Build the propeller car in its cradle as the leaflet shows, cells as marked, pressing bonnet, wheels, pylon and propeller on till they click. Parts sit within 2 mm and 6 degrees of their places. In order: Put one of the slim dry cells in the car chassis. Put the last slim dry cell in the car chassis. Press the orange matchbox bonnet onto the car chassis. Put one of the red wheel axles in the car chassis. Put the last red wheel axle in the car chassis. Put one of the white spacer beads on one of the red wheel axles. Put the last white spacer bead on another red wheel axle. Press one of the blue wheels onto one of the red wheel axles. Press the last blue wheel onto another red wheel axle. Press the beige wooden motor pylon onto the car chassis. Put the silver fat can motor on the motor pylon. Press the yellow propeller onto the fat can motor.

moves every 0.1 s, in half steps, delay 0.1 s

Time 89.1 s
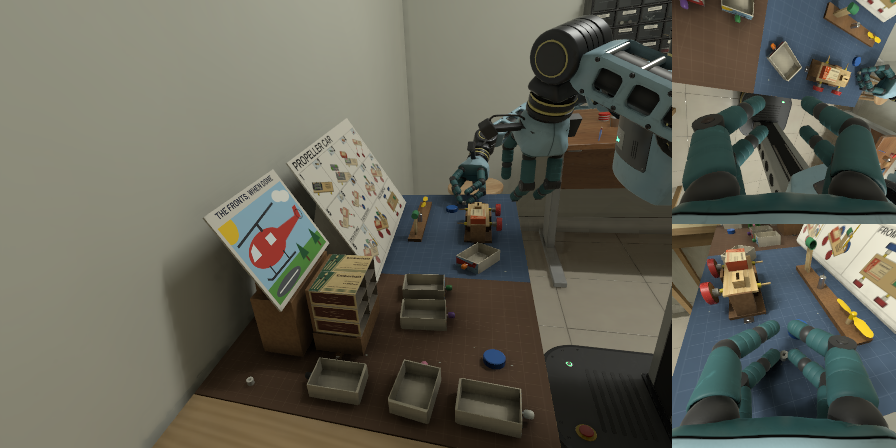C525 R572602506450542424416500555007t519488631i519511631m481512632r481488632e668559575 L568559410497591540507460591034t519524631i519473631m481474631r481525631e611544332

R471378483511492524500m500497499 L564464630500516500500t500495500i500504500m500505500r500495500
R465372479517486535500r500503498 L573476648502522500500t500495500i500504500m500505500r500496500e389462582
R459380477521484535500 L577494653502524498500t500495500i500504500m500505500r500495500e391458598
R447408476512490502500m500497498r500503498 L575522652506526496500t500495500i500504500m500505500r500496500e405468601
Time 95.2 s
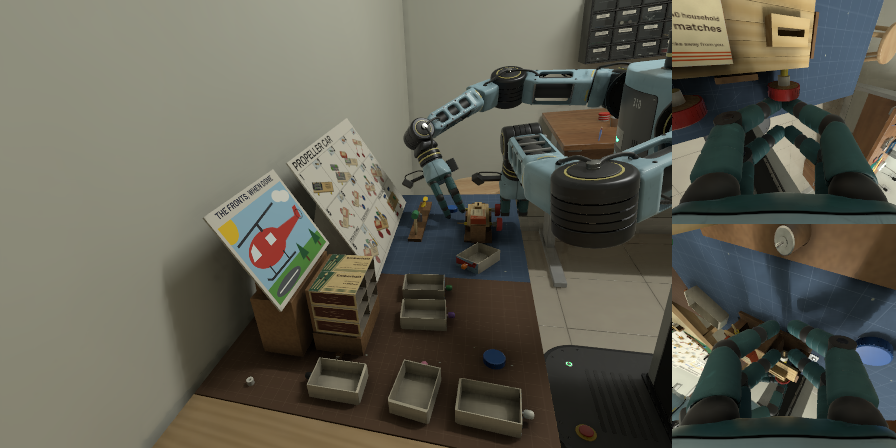C525 R559602481526579445524550583007t519488631i519511631m481512632r481489631e613541540 L590601470516587547527450582000t519504631i519491631m481494630r481507630e573554368

Rm500496498
hold
Rt500494500i500507500m500503498r500497499 Lt500498499
Rm500504498r500496499
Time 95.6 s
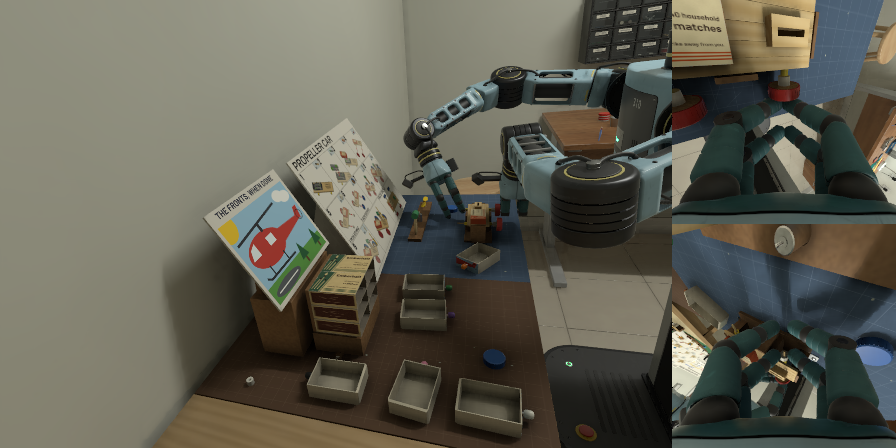C525 R559602481526579445524550583007t519488631i519511631m481512632r481489631e613541540 L590601470516587547527450582000t519505631i519492631m481494630r481507630e573554368

Rm500505498r500495499
Ri500502500m500504500r500496500
Rr500497501
hold
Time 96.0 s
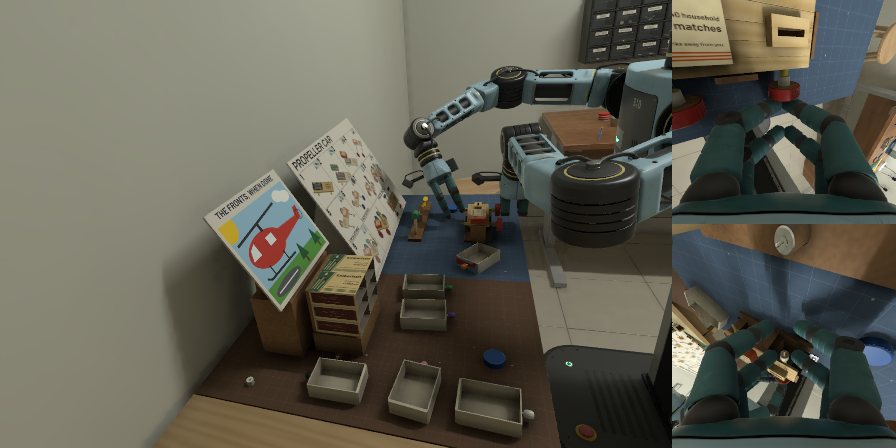C525 R559602481526579445523550583019t519482631i519518631m481517630r481484630e613541540 L590601470516587547527450582000t519505631i519492631m481494630r481507630e573554368

Rm500501501
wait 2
R496486510 L512500498
R495474520502500502500 L520496491
R501464530504502504500 L517478477500502500500
R517460541506504510500 L507456458
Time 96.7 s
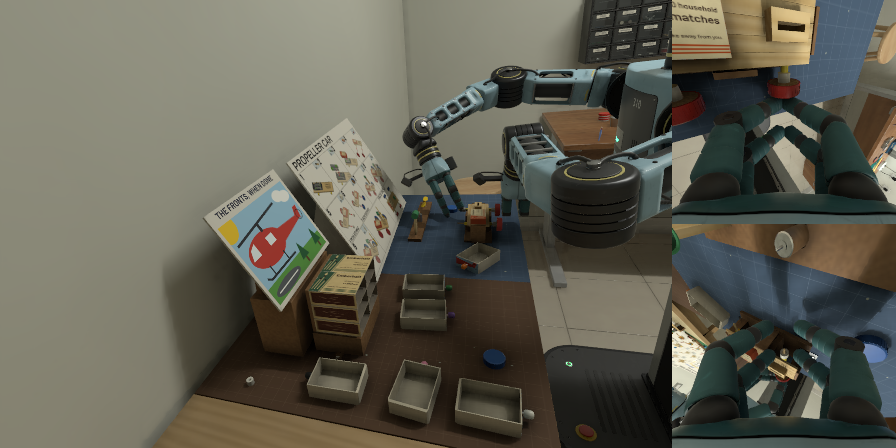C525 R558600482526579445523550583020t519482631i519518631m481518631r481482631e613540541 L592601470515587547527450582000t519505631i519492631m481494630r481507630e573554368

R550454566515510524500 L481440423500506500500
R585448591523516537500 L458432391500508500500
R614446606530520549500e670416624 L439430368500510500500
R630448608530520555500 L431432358498510502500
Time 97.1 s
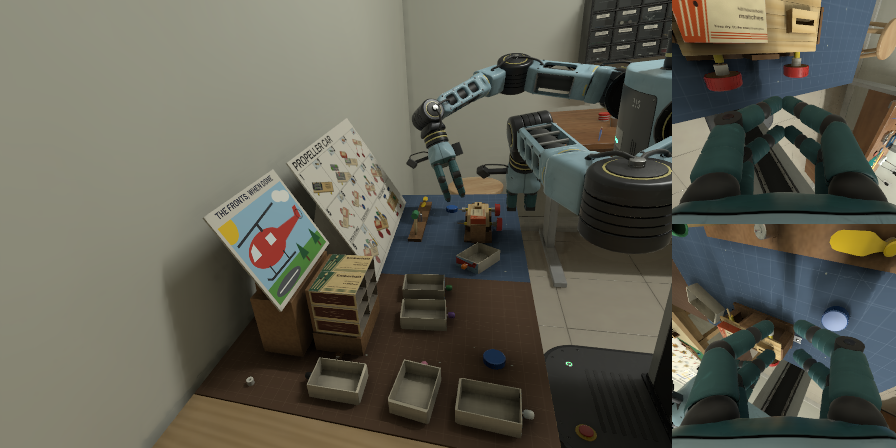C525 R563593492513586450522546586020t519482631i519518631m481518631r481482631e624531553 L589592459516587547529450581000t519505631i519492631m481494630r481507630e579550356

R632452604528518553500 L429434354494504510500
R625458594524514545500 L427436354491496520500
R599468575517510531500e658552551 L429438356489490528500
R570478552 L435444366487488530500
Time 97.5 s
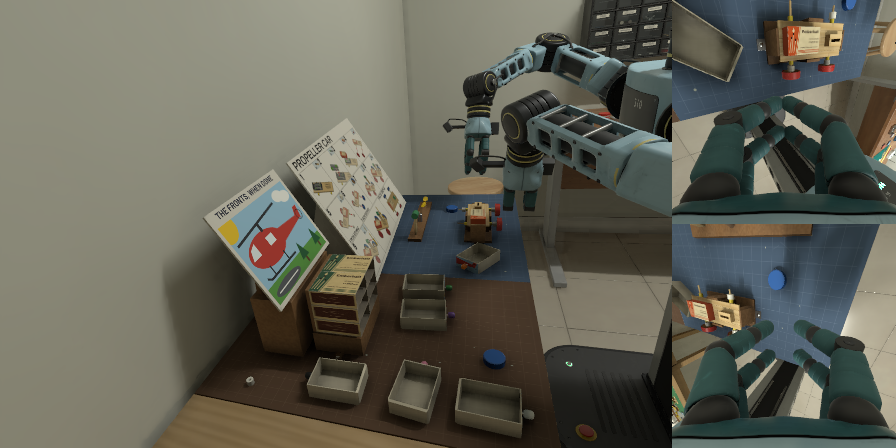C525 R583585511480592465519539590020t519482631i519518631m481518631r481482631e658525571 L578581435513588546534453581000t519505631i519492631m481494630r481507630e597547339

R539488531506502506500 L448456392489492524500
L461468421
L476482455496498506500
hold
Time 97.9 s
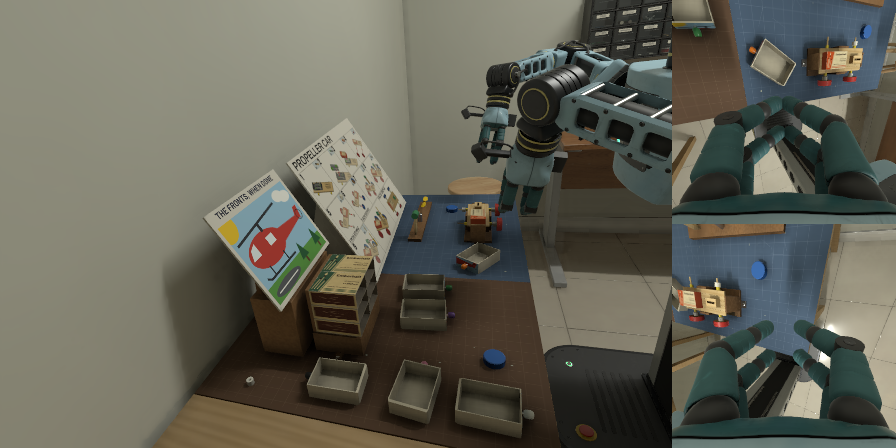C525 R592582518472591469519536591020t519482631i519518631m481518631r481482631e672532575 L568573416498591542535462585000t519505631i519492631m481494630r481507630e610545332

L498496492
hold
hold
hold
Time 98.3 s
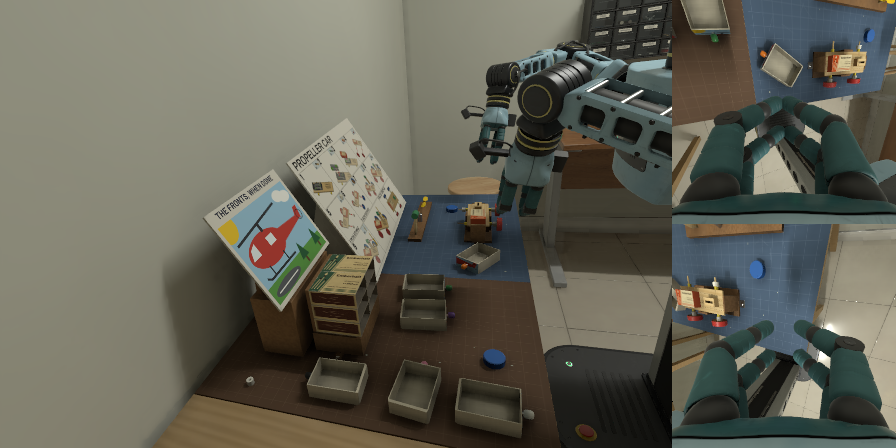C525 R592582518472591470519536591020t519482631i519518631m481518631r481482631e672532575 L566572413497591541535463586000t519505631i519492631m481494630r481507630e612545332

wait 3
L502500500
hold
hold
B500502499
B500509496
B500519492
B500530488
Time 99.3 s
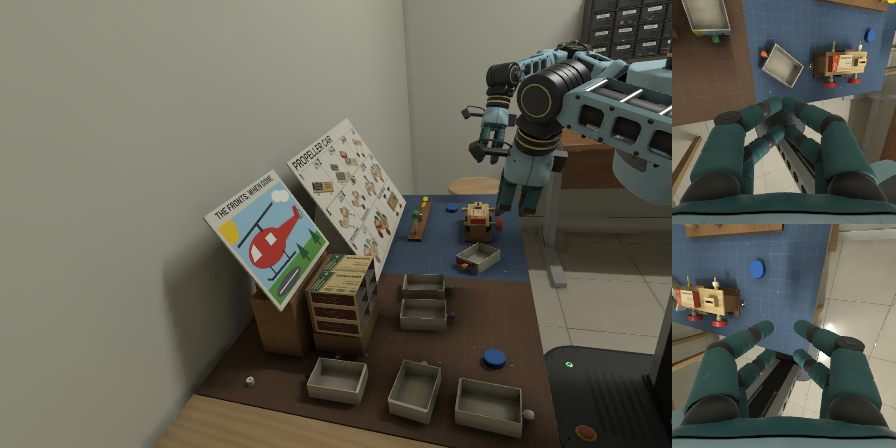C525 R592583518472591470519536591020t519482631i519518631m481518631r481482631e672532573 L566572413497591541536463586000t519505631i519492631m481494630r481507630e610545330

B499539485
B499547481
L502500496 B500554478
B500559476
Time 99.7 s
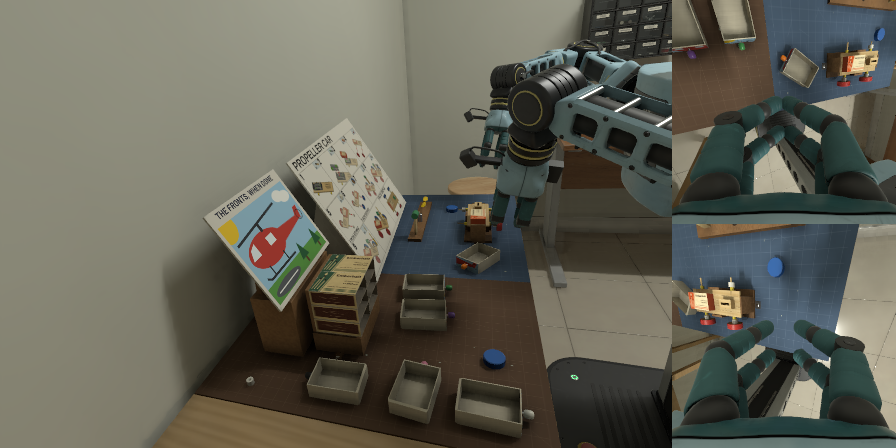C525 R590582505471591471523536590020t519482631i519518631m481518631r481482631e673532558 L559572402499591541540463584000t519505631i519492631m481494630r481507630e600545318

B500562475
Lt500497499 B500565474
B501566474
B501564474
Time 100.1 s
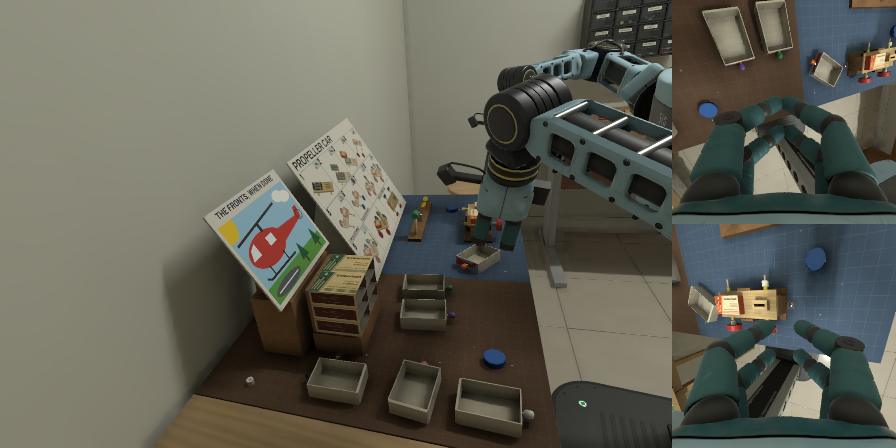C525 R586582486469591474530536588020t519482631i519518631m481518631r481482631e672532532 L547572385502591541546463581000t519505631i519492631m481494630r481507630e582545298

Lt500498499 B500561475
B500557477
B500551479
B500544482
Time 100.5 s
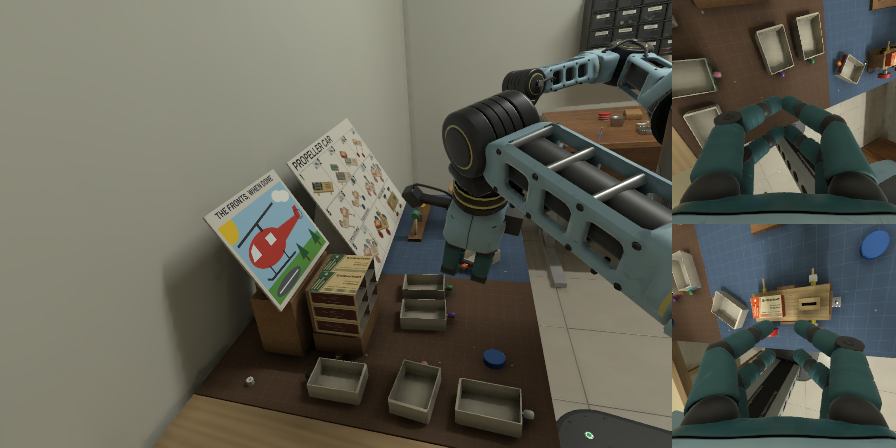C525 R579582466467591476537536586020t519482631i519518631m481518631r481482631e670532506 L533573368505591541552463577000t519504631i519491631m481494630r481507630e561545280

B499536485
B499527489
B500517493
hold
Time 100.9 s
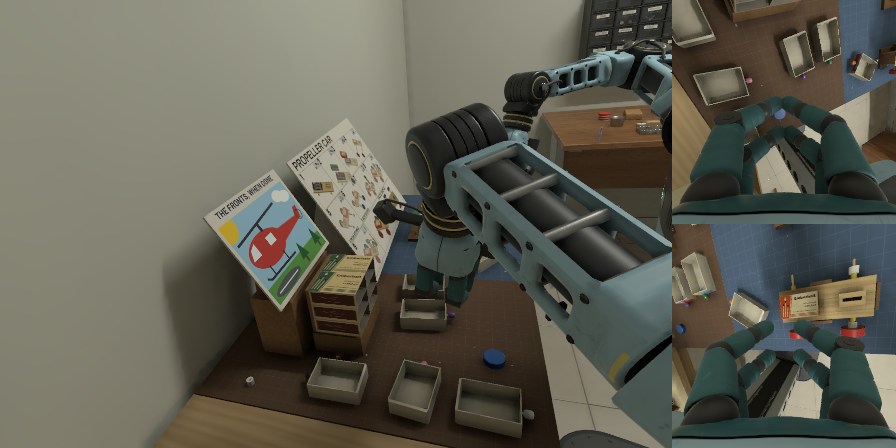C525 R575582455466591478541536584020t519482631i519518631m481518631r481482631e667532490 L524573359507591541555463574000t519504630i519491631m481494630r481507630e548545270

hold
hold
hold
hold
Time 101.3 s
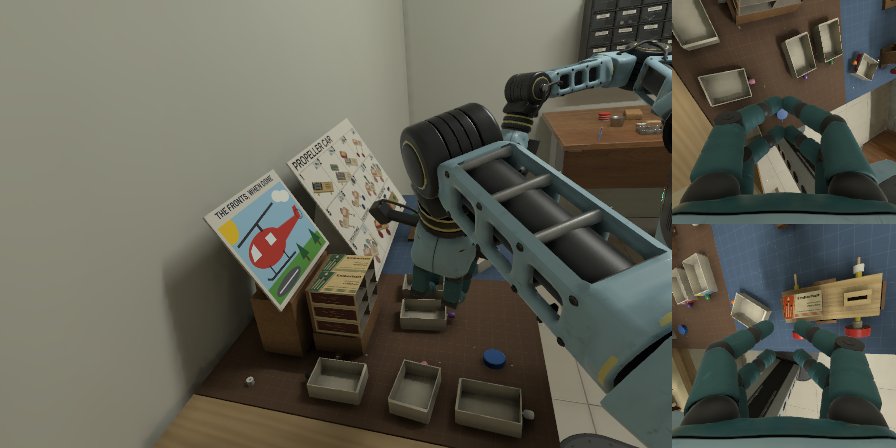C525 R575583455466591478541536584020t519482631i519518631m481518631r481482631e667532489 L524572359507591540556463574000t519505630i519491631m481494630r481507630e547545269

hold
hold
hold
L467510501500506500500r500497499
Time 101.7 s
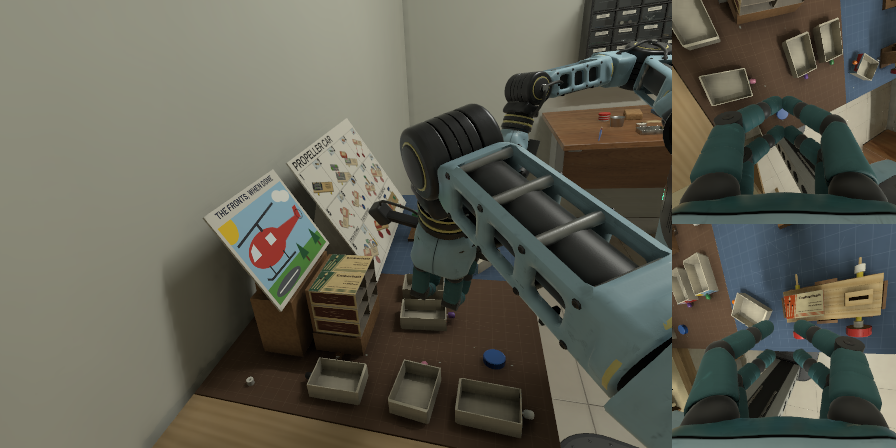C525 R575582454466591478541536584020t519482631i519518631m481518631r481482631e667532489 L524572359507591541556463574000t519505630i519491631m481494630r481507630e547545269

L427520501500514500500t500502500i500500499m500499499r500501500
L382534504500532500500t500510500i500493500m500490500r500508500
L355542503501550504500t500514501i500489501m500485501r500513501
L341546505506560515500
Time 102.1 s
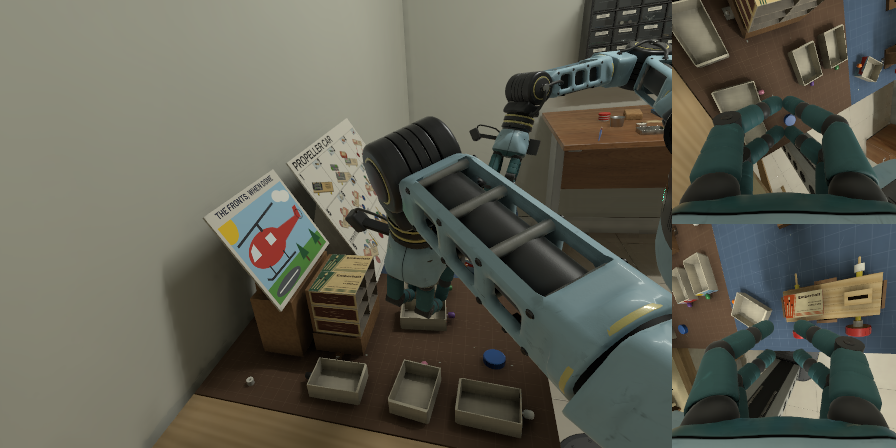C525 R575582454466591478541536584020t519482631i519518631m481518631r481482631e667532489 L514575359511591540561462570001t519508631i519490630m481492630r481509630e543545272

L340548504517562528500t500506500m500493500
L348548501535550546500i500498500m500498500r500502500
L354548500553536559500
L358548498569516569500m500501500r500499500
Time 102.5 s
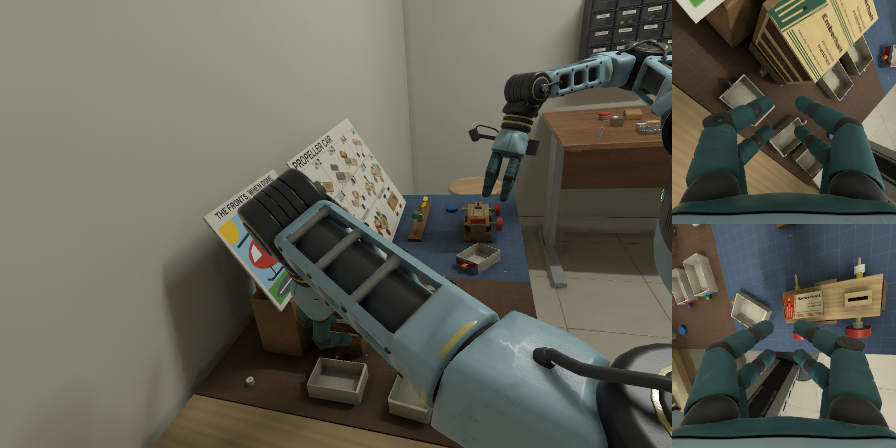C525 R575583455466591478541536584020t519482631i519518631m481518631r481482631e667532489 L488583360515589543584466541021t519519631i519481631m481480631r481520631e533548282

L358550498578500573500t500499500
L358556498579490570500i500501500
L365560501571486562500m500501500
L396560502549486544500m500501500r500499500
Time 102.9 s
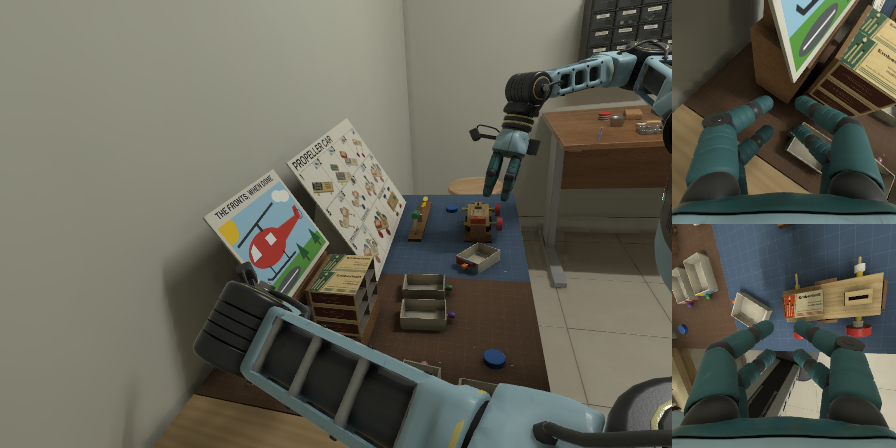C525 R575582454466591478541536584020t519482631i519518631m481518631r481482631e667532489 L464591362490564576596486524021t519518631i519481631m481481631r481519631e535552280

L439552506527490527500
L475534507e489518518
hold
hold
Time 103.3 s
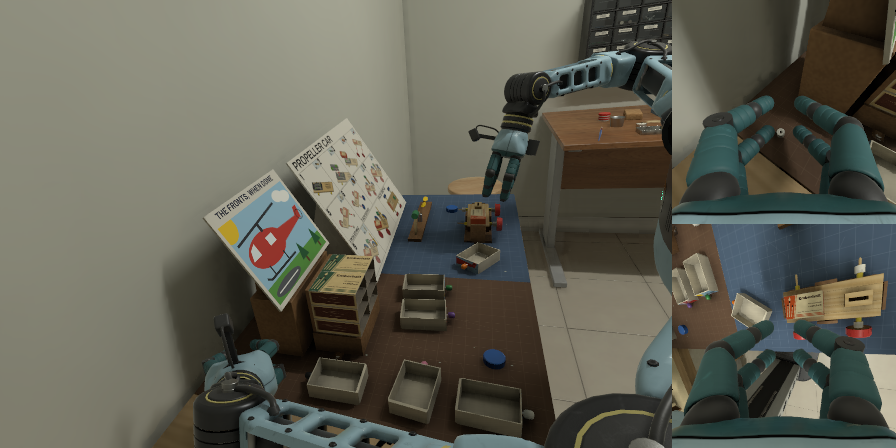C525 R575583454466591478541536584020t519482631i519518631m481518631r481482631e667532489 L450599363476543587596499527020t519518631i519482631m481482631r481518631e532559284

hold
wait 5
L502496501
hold
hold
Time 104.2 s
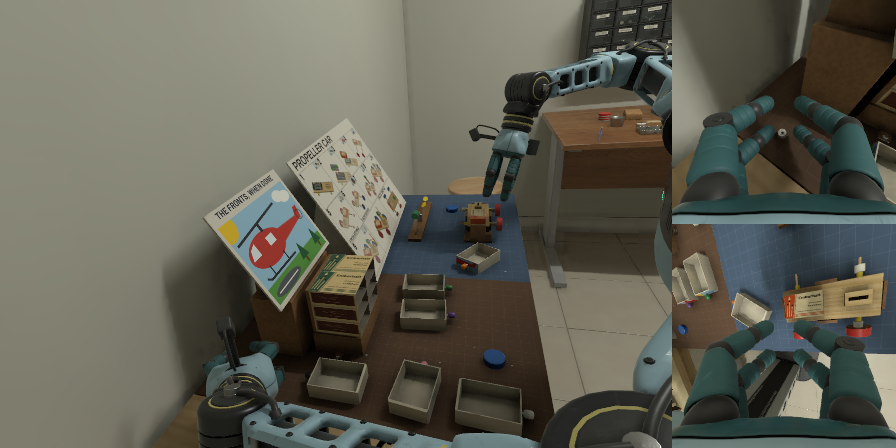C525 R575582454466591478541536584020t519482631i519518631m481518631r481482631e667532489 L450600364474543587596500528020t519518631i519482631m481482631r481518631e532559284

L502498499
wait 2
L501506504
L498512507
L498516507
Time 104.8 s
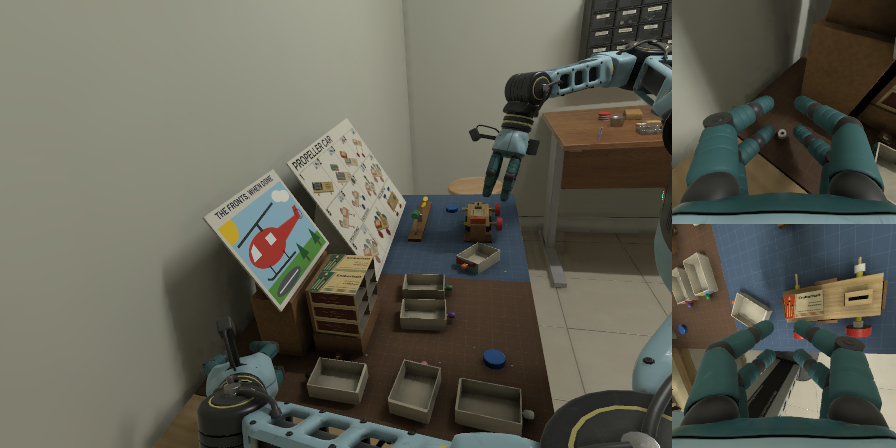C525 R575582454466591478541536584020t519482631i519518631m481518631r481482631e667532489 L450600364474543587596500528020t519518631i519482631m481482631r481518631e532559285

L497516505e495518512
L499514502e500520508
L502512501
L502508499
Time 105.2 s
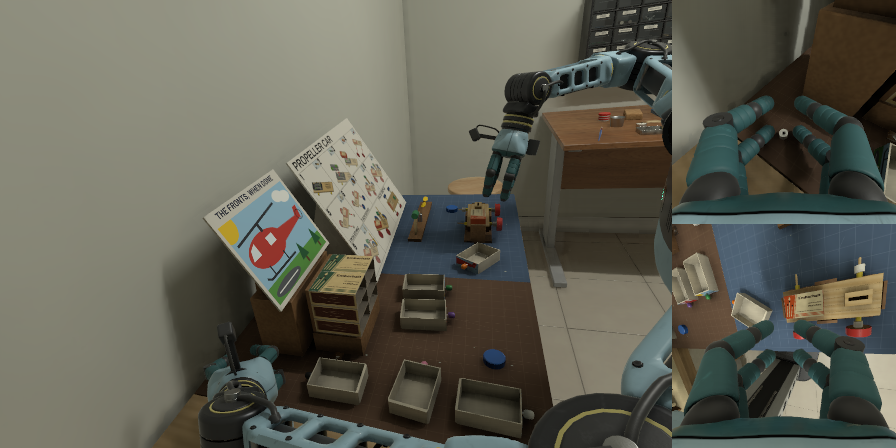C525 R575582454466591478541536584020t519482631i519518631m481518631r481482631e667532489 L449603365475543587596500528020t519518631i519482631m481482631r481518631e531561286

hold
hold
Lt500495500i500505500m500505500r500495500
hold
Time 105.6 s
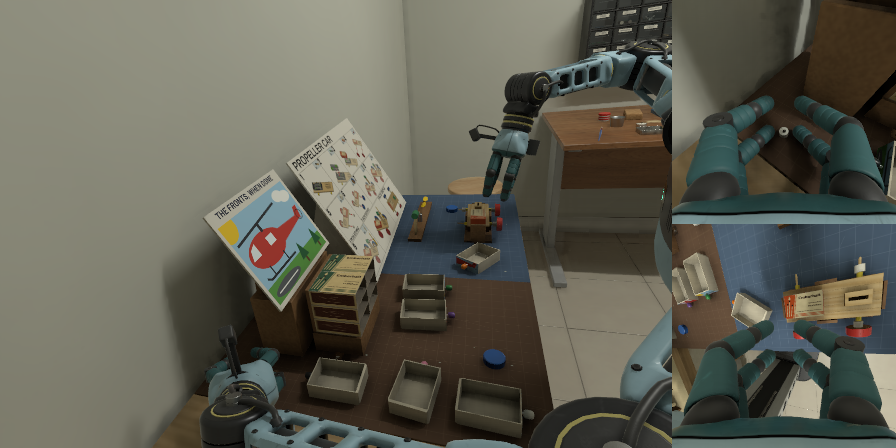C525 R575582454466591478541536584020t519482631i519518631m481518631r481482631e667532489 L449604365474543587596500528019t519518631i519482631m481482631r481518631e532562286

Lt500495500i500505500m500505500r500495500
Lt500499499i500503499m500502499r500497499
Lt500498499i500504499m500503499r500497499
Li500503499
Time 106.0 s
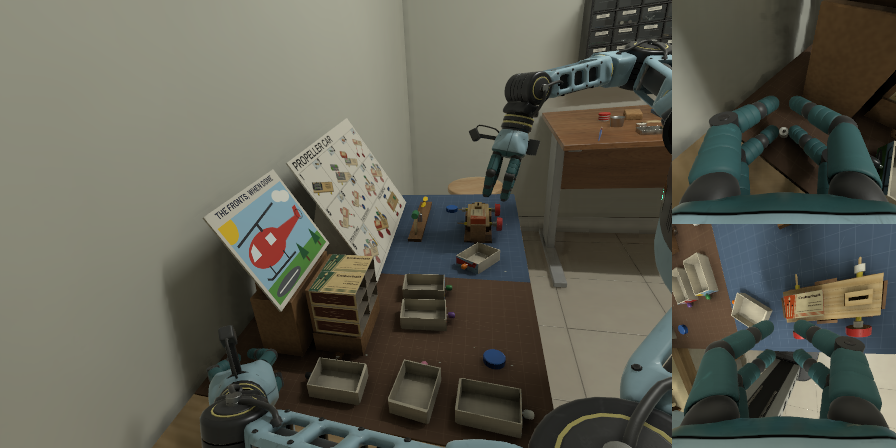C525 R575582454466591478541536584020t519482631i519518631m481518631r481482631e667532489 L449604365474543587596500528009t519513630i519487631m481487631r481513631e532562286

Lr500498499
hold
Lm500502500
Lr500498500
hold
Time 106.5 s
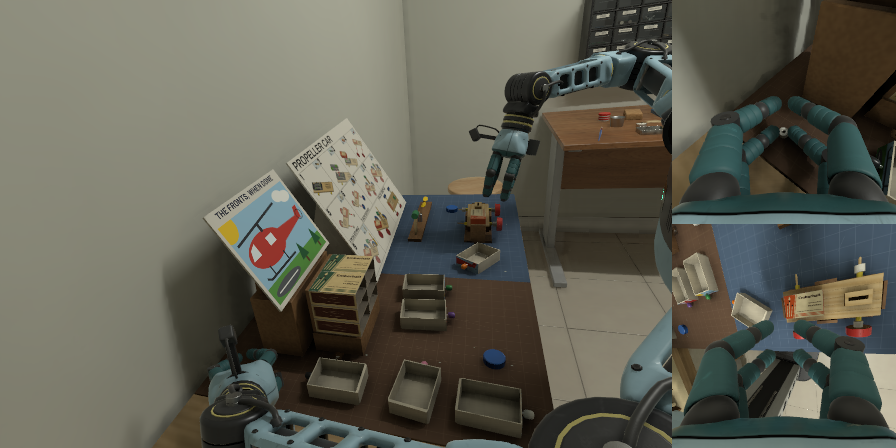C525 R575582454466591478541536584020t519482631i519518631m481518631r481482631e667532489 L449604365474543587596500528005t519512630i519490630m481487630r481512630e532562286

hold
Lm500502499
hold
Lr500498499
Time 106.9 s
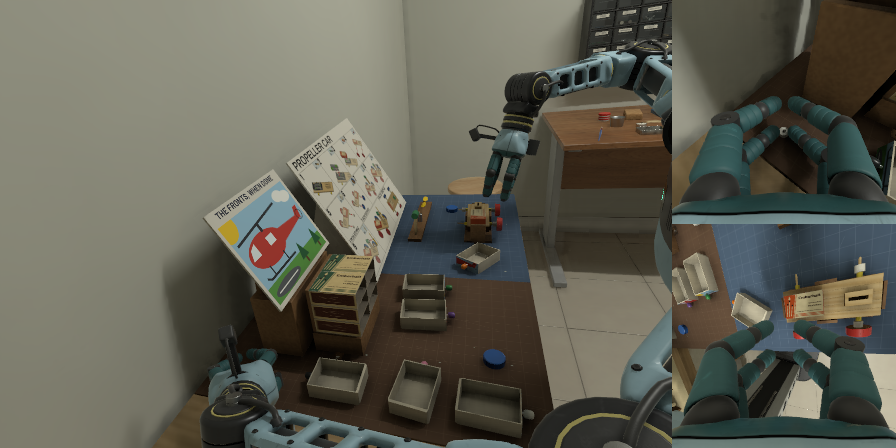C525 R575582454466591478541536584020t519482631i519518631m481518631r481482631e667532489 L449604365474543587596500528005t519511630i519490630m481488631r481512631e532562286

hold
hold
L517470495495500497500
L538446489485500492500
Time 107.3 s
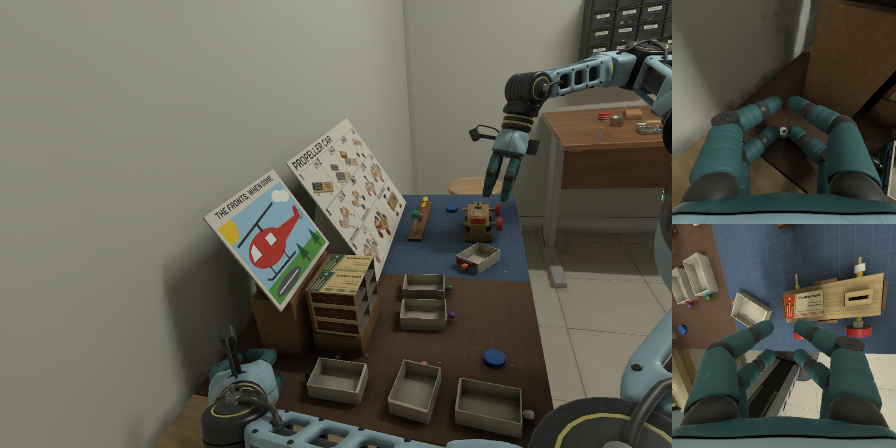C525 R575582454466591478541536584020t519482631i519518631m481518631r481482631e667532489 L449604365474543587596500528005t519511630i519490630m481488631r481512631e532562286

L579436477465502481500
L617444465445504470500
L641456456430506460500
L650466449420506457500
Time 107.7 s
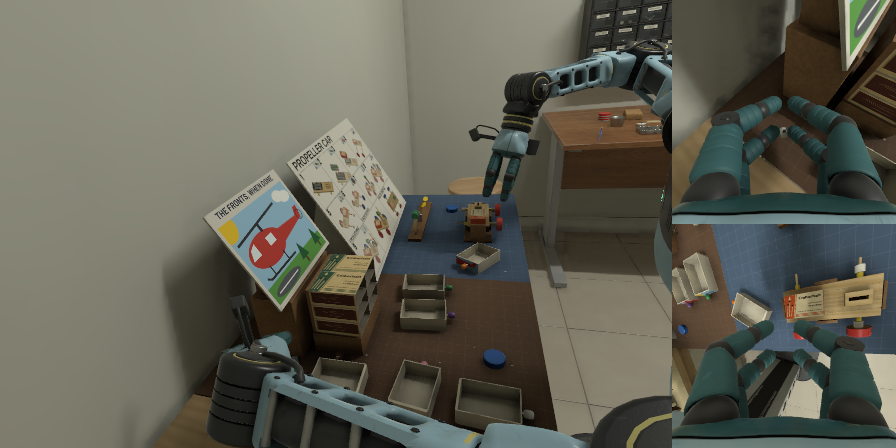C525 R575582454466591478541536584020t519482631i519518631m481518631r481482631e667532489 L460596362480558579596496527005t519511630i519490630m481488631r481512631e536553279

L649472447423506460500
L650474449436506467500
L655474460458508479500
L660476478478508488500
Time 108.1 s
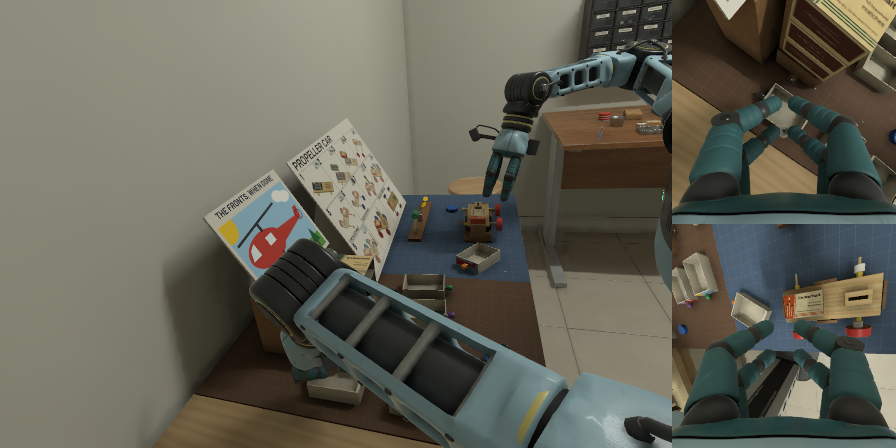C525 R575583454466591478541536584020t519482631i519518631m481518631r481482631e667532489 L485591354498587550595486528005t519511630i519490630m481488631r481512631e541548273

L659474509489508493500
L651474545494508495500
L624474586497508497500
L595476618499508496500
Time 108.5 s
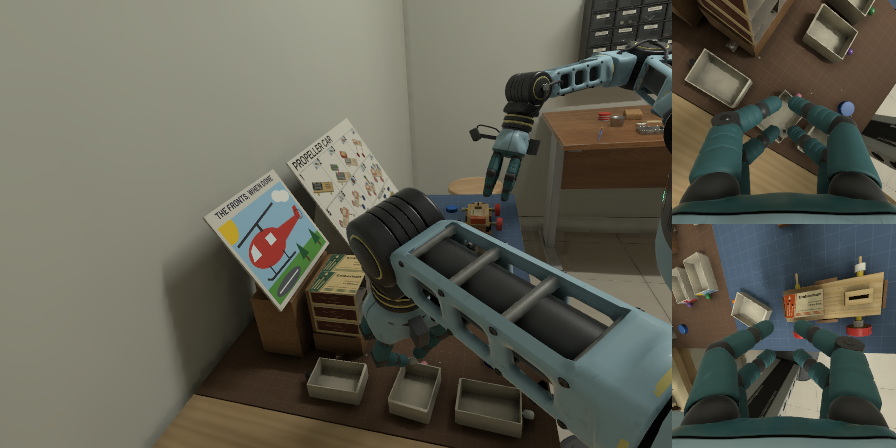C525 R575582454466591478541536584020t519482631i519518631m481518631r481482631e667532489 L511587354503591541595485526005t519511630i519490630m481488631r481512630e550544267

L573476633501508498500
L557478629e399534601
L543482602502504499500e422520590
L531488570
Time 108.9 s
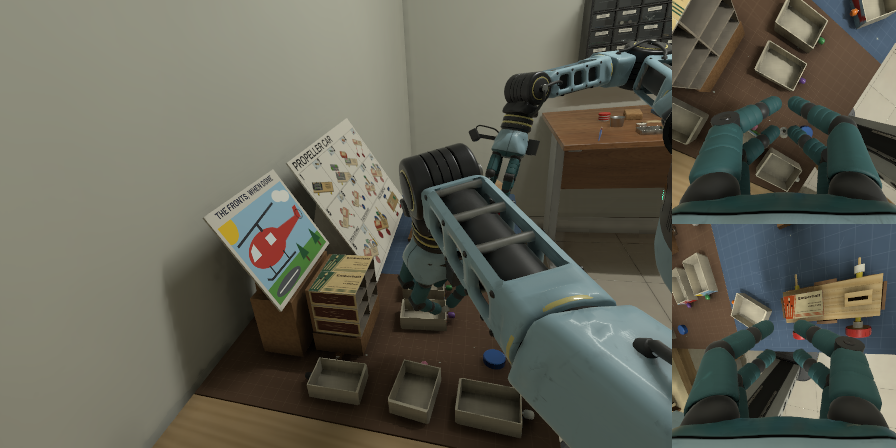C525 R575583455466591478541536584020t519482631i519518631m481518631r481482631e667532489 L524583374506592539596484523005t519511630i519490630m481488631r481512630e536549279

L518492539
L509496516
hold
hold
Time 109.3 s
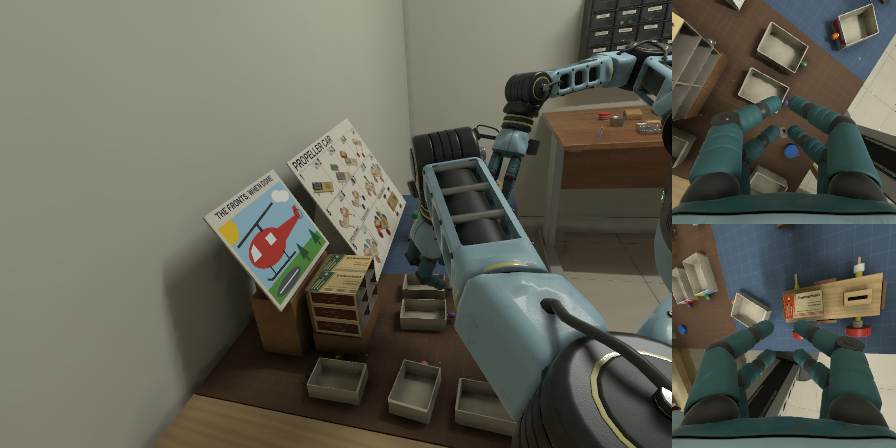C525 R575582454466591478541536584020t519482631i519518631m481518631r481482631e667532489 L528582383506592539596484522005t519511630i519490630m481488631r481512630e529550287

hold
hold
hold
L501500498
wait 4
L500500500 B500499501
B500497502
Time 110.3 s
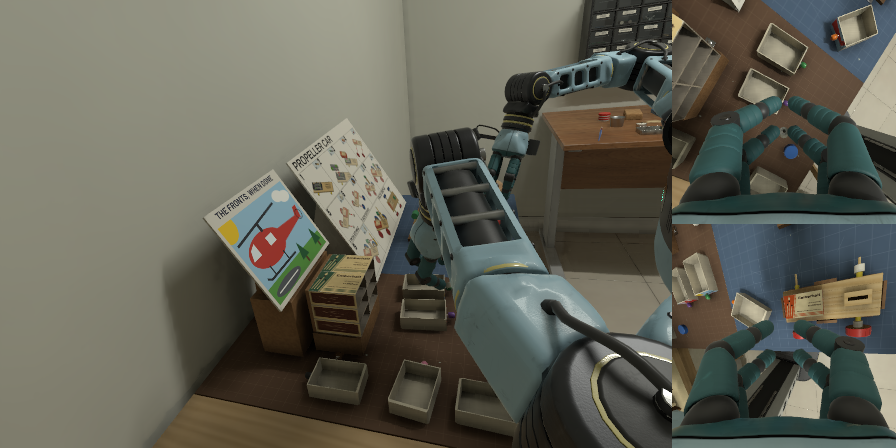C525 R575582454466591478541536584020t519482631i519518631m481518631r481482631e667532489 L528582383507591540596484522005t519511630i519490630m481488631r481512630e529550287

B500495503
B500494503
B500492504
B500491505
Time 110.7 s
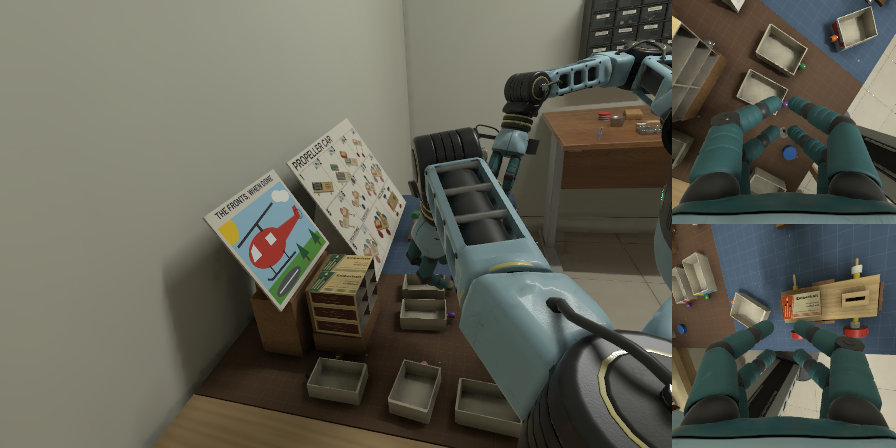C525 R575582455466591478540536584020t519482631i519518631m481518631r481482631e667532491 L529582384506591540596484522005t519511630i519490630m481488631r481512630e531550288

B500491505
B500491505
B499490506
B499490506
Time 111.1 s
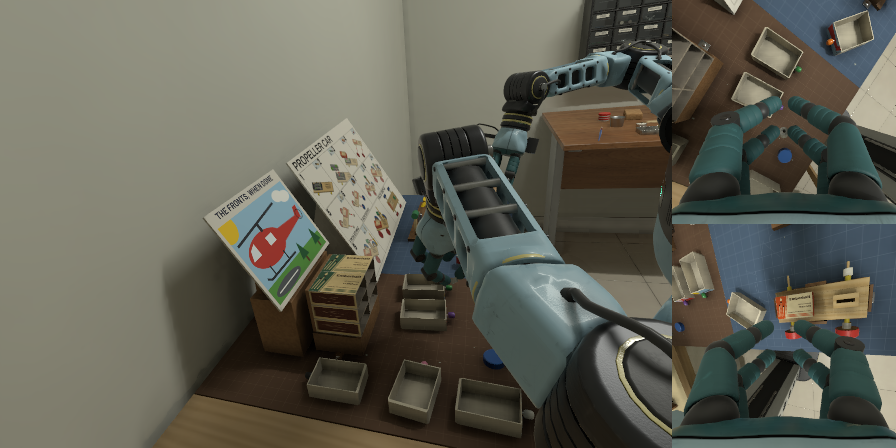C525 R576582458466591477539536585020t519482631i519518631m481518631r481482631e667532495 L531582386506591540596484524005t519511630i519490630m481488631r481512630e534550290

B500490505
B500490505
B500491505
B500492505
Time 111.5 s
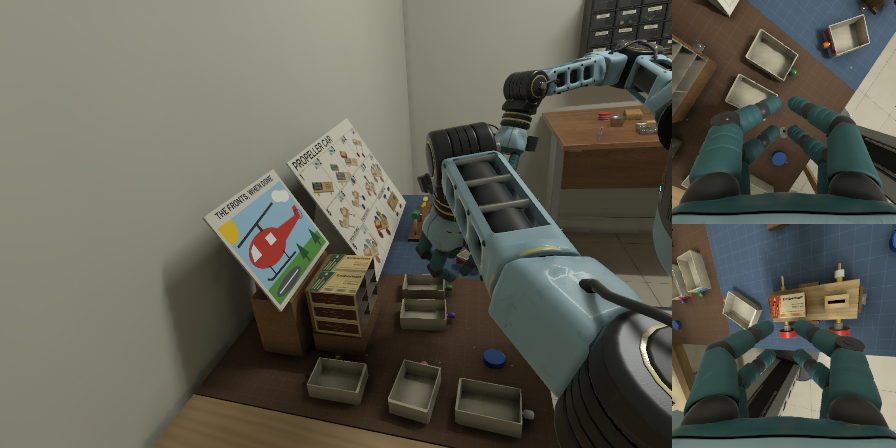C525 R577582461467591476538536585020t519482631i519518631m481518631r481482631e668532499 L533582388505591540595484525005t519511630i519490630m481488631r481512630e538550292

B500493504
B500495503
B500496502
hold
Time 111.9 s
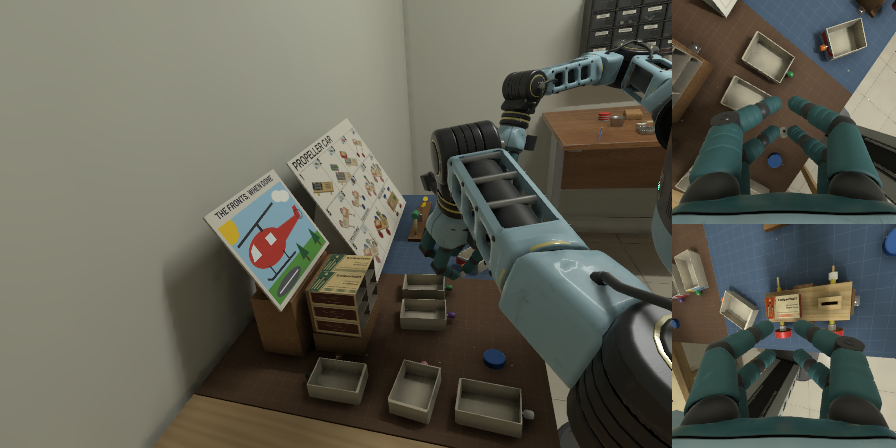C525 R578582462467591476537536586020t519482631i519518631m481518631r481482631e668532502 L534582389504591540595484527005t519511630i519490630m481488631r481512630e541550293

hold
B500499501
B500497502
B500496502
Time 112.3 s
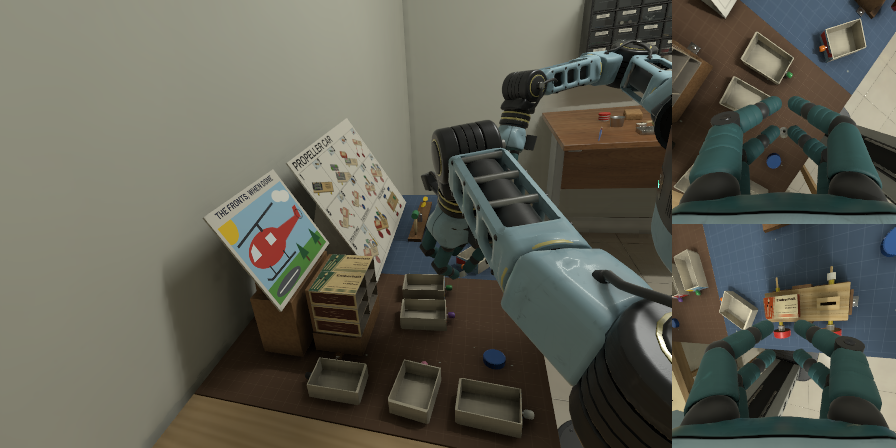C525 R578582463467591476536536586020t519482631i519518631m481518631r481482631e668532502 L535582389504591540595484527005t519511630i519490630m481488631r481512630e541550293

B500495503
B500493504
B499492504
B499491505
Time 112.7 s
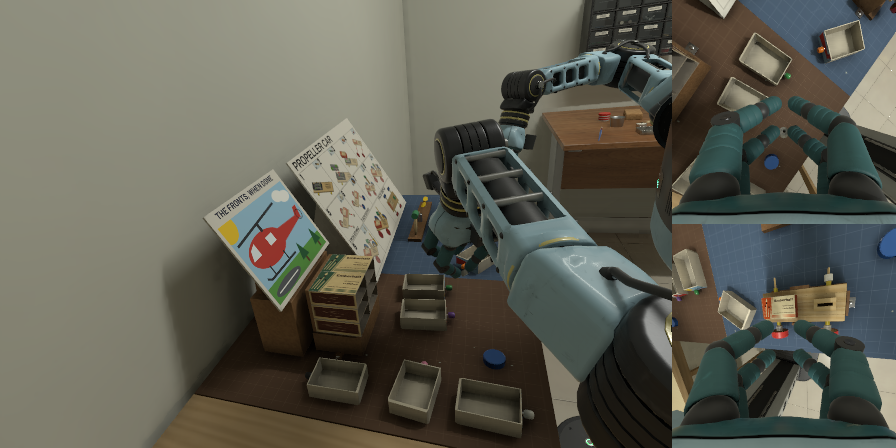C525 R578582464467591476536536586020t519482631i519518631m481518631r481482631e668532505 L536582390504591540595484528005t519511630i519490630m481488631r481512630e543550294

B500491505
B500490506
B500490506
B500490506
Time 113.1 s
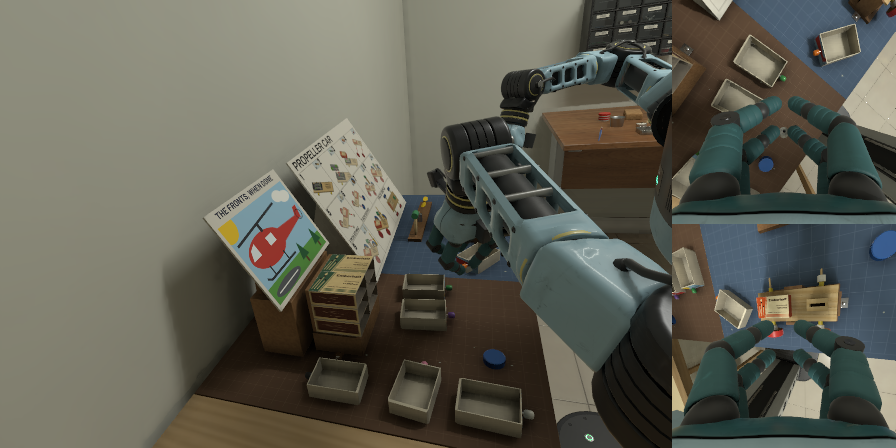C525 R579582467468591475534536587020t519482631i519518631m481518631r481482631e668532508 L538582392503591540594484529005t519511630i519490630m481488631r481512630e547550296

B500490505
B500491505
B500492504
B500493504
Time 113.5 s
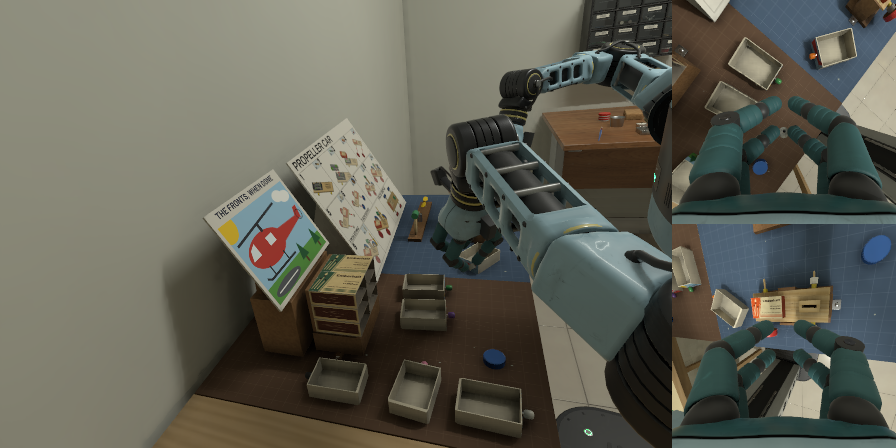C525 R580582469468591475533536587020t519482631i519518631m481518631r481482631e668532513 L540582394503591540594484531005t519511630i519490630m481488631r481512630e550550298

B500494504
B499495503
B499497501
B500498501
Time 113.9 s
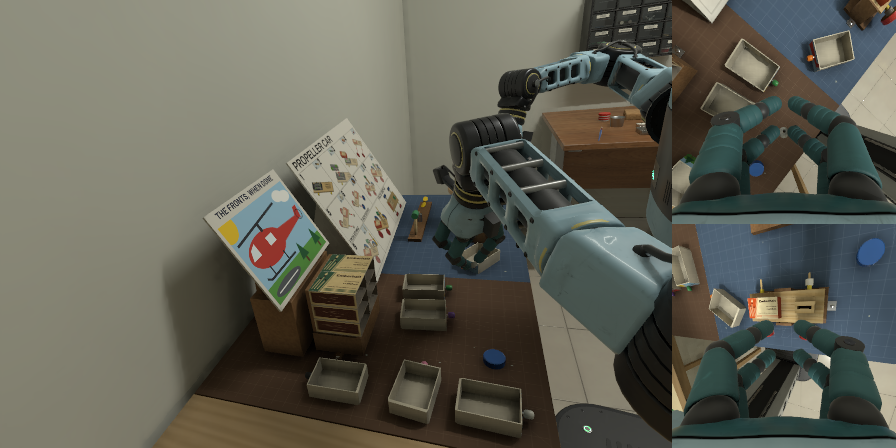C525 R580583471468591474532536588020t519482631i519518631m481518631r481482631e668532515 L541582395502591540593484532005t519511630i519490630m481488631r481512630e552550300

B500494503
B500482510
B500467519
B500454526
